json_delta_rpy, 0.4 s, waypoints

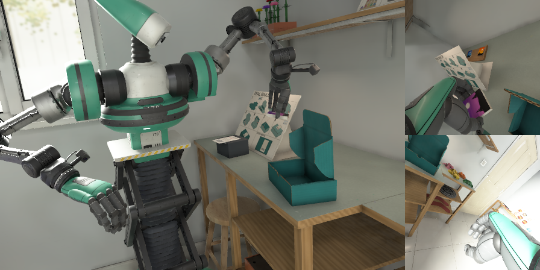R 432 -202 92, 22 22 -95, 65 69 31, 20, tips 15 29 124, 21 64 125, 4 64 125, -13 65 122, -27 67 110. L 231 429 232, -15 -19 -97, 67 -74 4, 51, tips 15 -14 124, 21 -80 125, 4 -80 125, -12 -80 122, -28 -78 109. Base. Camera 1078 -242 422, -90 38 -23, 41 91 -9

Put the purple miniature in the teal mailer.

{"right": {"position": {"x": 0.4, "y": 0.0, "z": -0.1}, "rotation": {"roll": -0.2, "pitch": 0.2, "yaw": -0.3}, "grip": 0.20, "thumb": {"thumb_x": -0.2, "thumb_y": -0.2, "thumb_z": 0.0}, "index": {"index_x": 0.0, "index_y": -0.6, "index_z": 0.3}, "middle": {"middle_x": 0.0, "middle_y": 0.1, "middle_z": 0.0}, "ring": {"ring_x": 0.0, "ring_y": -0.3, "ring_z": 0.0}, "little": {"little_x": -0.1, "little_y": 0.1, "little_z": 0.0}}, "left": {"position": {"x": 96.9, "y": -76.9, "z": -30.0}, "rotation": {"roll": -2.4, "pitch": -6.9, "yaw": -25.5}, "grip": 0.38, "thumb": {"thumb_x": 0.3, "thumb_y": -16.7, "thumb_z": -2.3}, "index": {"index_x": -0.2, "index_y": 10.4, "index_z": -1.0}, "middle": {"middle_x": 0.0, "middle_y": 3.7, "middle_z": -0.9}, "ring": {"ring_x": -0.5, "ring_y": 1.5, "ring_z": -0.4}, "little": {"little_x": 0.0, "little_y": 0.1, "little_z": 0.0}}, "base": {"forward": -0.2, "left": 0.3, "turn_left": 0.0}}
